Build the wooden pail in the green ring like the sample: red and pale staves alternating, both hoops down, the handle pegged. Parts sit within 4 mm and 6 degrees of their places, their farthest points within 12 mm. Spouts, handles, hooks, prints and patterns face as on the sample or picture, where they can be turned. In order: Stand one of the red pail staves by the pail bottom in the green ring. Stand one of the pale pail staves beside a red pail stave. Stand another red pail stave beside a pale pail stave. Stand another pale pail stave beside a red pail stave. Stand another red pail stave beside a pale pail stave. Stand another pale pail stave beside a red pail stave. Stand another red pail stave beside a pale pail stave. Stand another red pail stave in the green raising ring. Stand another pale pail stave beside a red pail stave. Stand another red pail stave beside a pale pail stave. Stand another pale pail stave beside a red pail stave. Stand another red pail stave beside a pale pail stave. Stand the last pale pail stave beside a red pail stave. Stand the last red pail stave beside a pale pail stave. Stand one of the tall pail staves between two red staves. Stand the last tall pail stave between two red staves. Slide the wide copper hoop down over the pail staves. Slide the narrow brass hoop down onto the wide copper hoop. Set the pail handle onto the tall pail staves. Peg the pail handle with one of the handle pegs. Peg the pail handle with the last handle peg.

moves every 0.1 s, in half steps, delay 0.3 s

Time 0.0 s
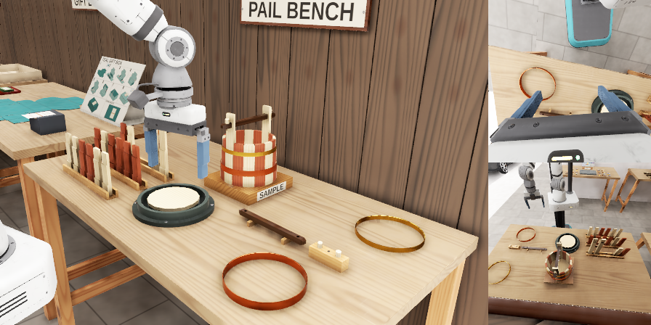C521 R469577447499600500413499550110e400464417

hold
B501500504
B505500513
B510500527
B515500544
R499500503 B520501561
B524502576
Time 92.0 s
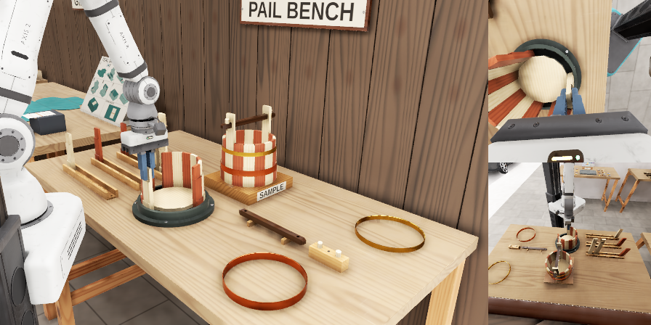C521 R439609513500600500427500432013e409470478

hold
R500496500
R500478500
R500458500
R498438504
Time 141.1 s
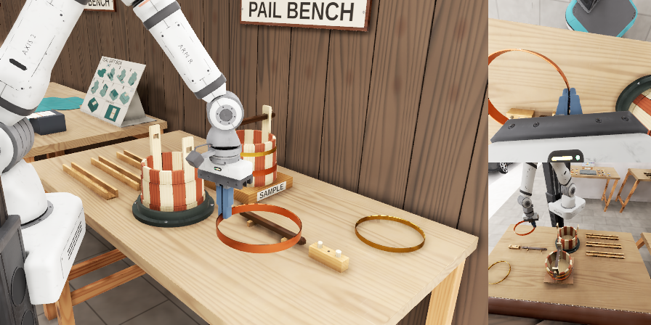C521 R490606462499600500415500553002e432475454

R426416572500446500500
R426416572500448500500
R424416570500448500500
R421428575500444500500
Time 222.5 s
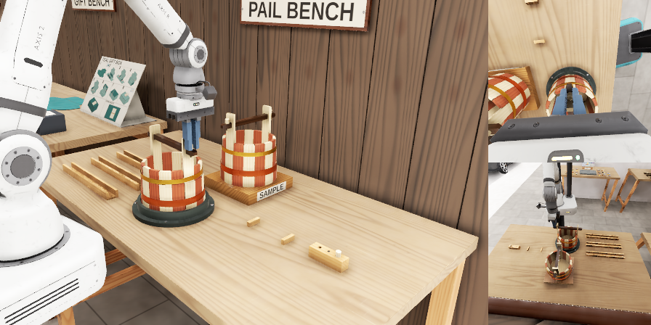C521 R469587508500600500427500432011e425469451

hold
R500508500
R500502500498500501514
R500500500
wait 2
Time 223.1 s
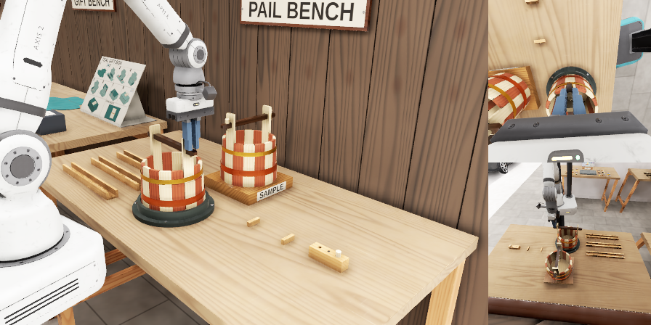C521 R469587508500600500427500432011e425469451

R500496500
R500480500
R502464499500502500500
R507466493500508500500
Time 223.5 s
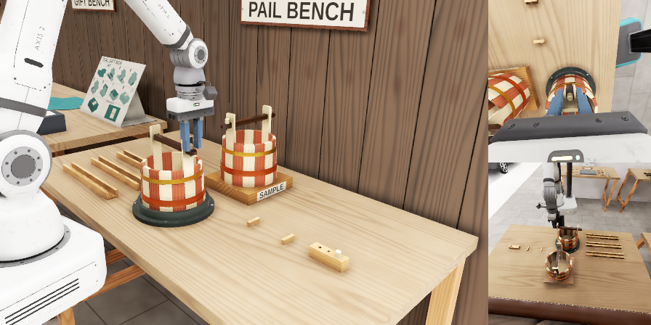C521 R469587508500600500427499432025e425469451

R520482487500518500500
R546506471500536500500
R569524456500554500500
R586538445500568500500
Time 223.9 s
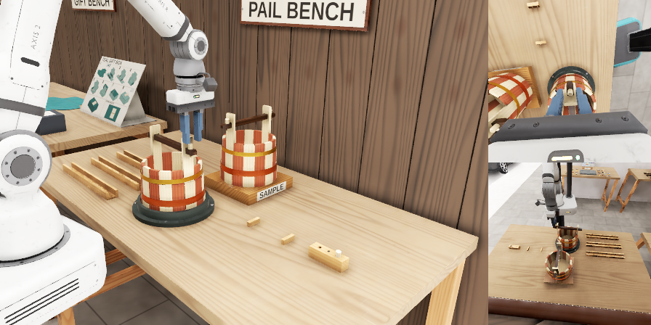C521 R469582508500600500426500432025e423468448

R594544439500576500500
R599546436499580498500
R601544434499582498500
R599544436499582498500
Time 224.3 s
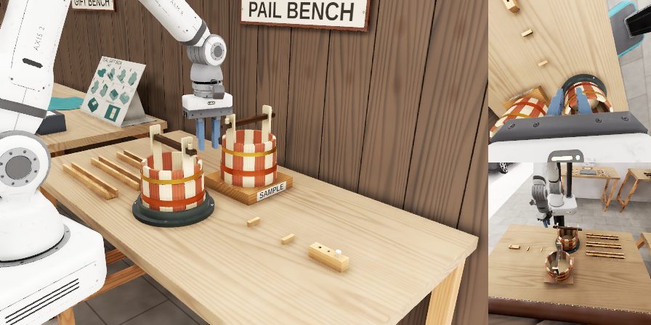C521 R482585500499600500407499463025e430470448

R599546436499582498500
R599546436499580498500
R599548436501580497500
R597550437501578497500
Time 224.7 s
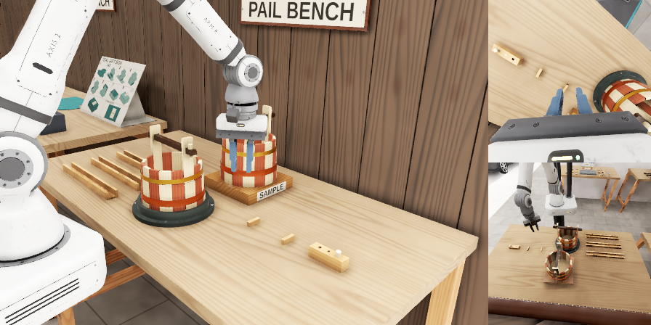C521 R503594487499600500402499521025e444475448

R596554438500578500500
R594558439500576500500
R591562441499574498500
R587562443499572498500
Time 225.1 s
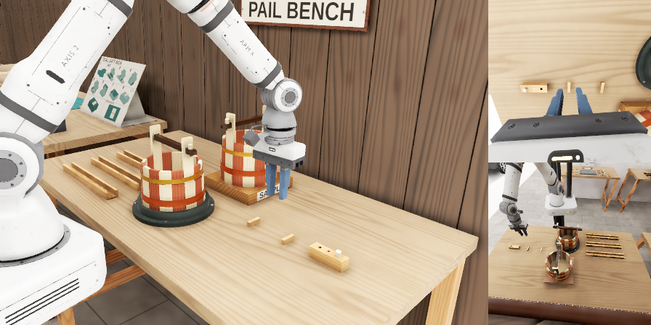C521 R523604473500600500429500571025e460484446

R581558448499566498500
R562546460501550497500
R541532475501534497500
R521514488499518498500
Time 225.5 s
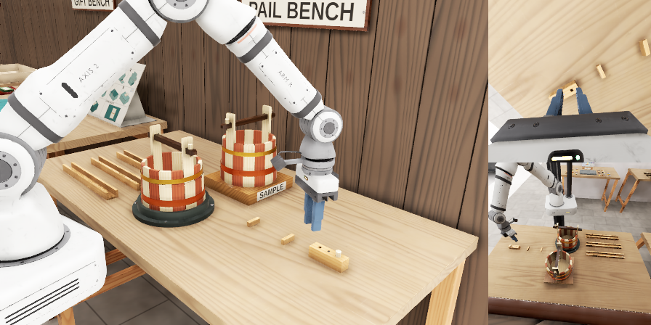C521 R542617461499600500476500597025e475497442

hold
hold
hold
hold
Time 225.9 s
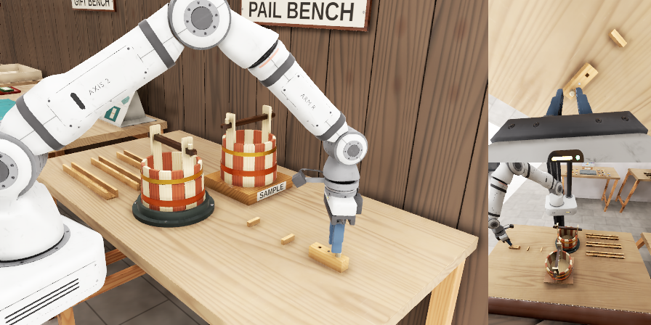C521 R552624455499600500504500600025e483506439

hold
R502510506
R504520509
R504526507
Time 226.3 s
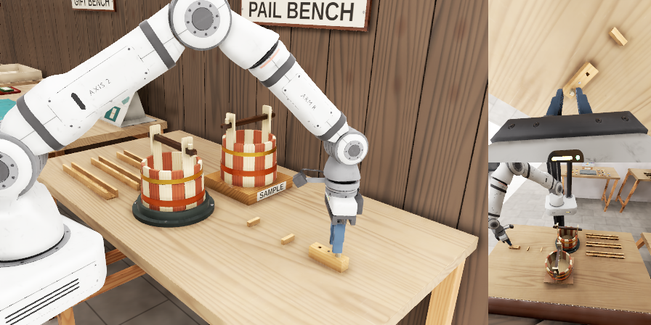C521 R552624455500600500504500600025e483506439

R501524502500500500476
R500516500
hold
hold
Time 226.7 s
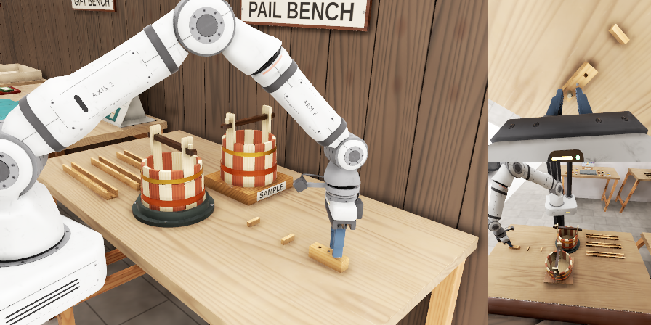C521 R553628456500600499504501600025e484508440

hold
hold
R500496500
R500478500
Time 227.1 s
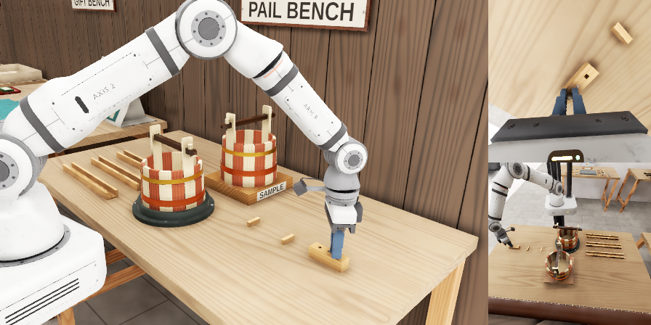C521 R553630456500600500504500600011e485509440

R499454498
R499420498
R496398501
R485396513500504500500
R465408526500508500500
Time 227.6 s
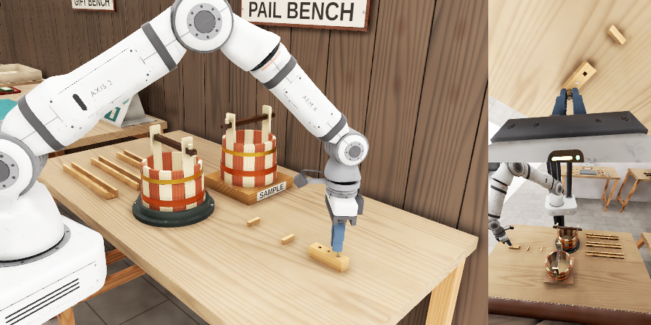C521 R553623456500600500504500600011e483507440

R438430547500512500500
R417446563501516502500
R407456573501518502500
R405458574501518502500
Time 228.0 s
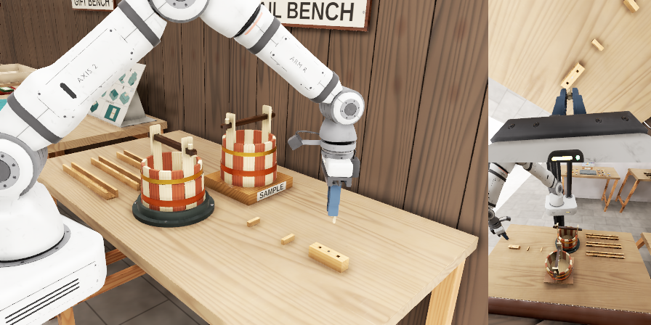C521 R548603460500600500507500600011e474495440

R402458573500518500500
R402458573500518500500
R403458575501518502500
R405458574501520502500
